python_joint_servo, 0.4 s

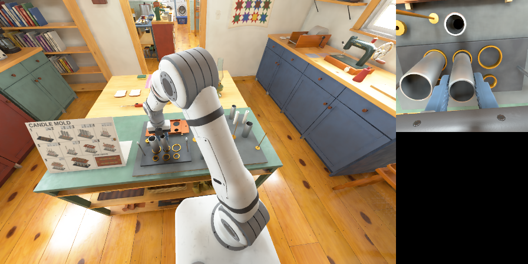R joints -33 31 106 0 43 33, 496 281 140, 0 0 -100, 1 -100 0, 34. Torso joints 511. Base. Head -7 49. Camera 1 141 739, 65 -8 -75, -12 -99 0
arm.servo_j([-0.573, 0.534, 1.851, -0.003, 0.754, 0.570])
arm.gripper.move(0.034)
torso.move(0.511)
base.move(0.000, 0.000, 0.000)
head.move(-0.122, 0.855)

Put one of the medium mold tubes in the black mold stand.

arm.servo_j([-0.571, 0.556, 1.859, -0.003, 0.723, 0.568])
arm.gripper.move(0.024)
base.move(0.000, 0.000, 0.001)
head.move(-0.120, 0.855)
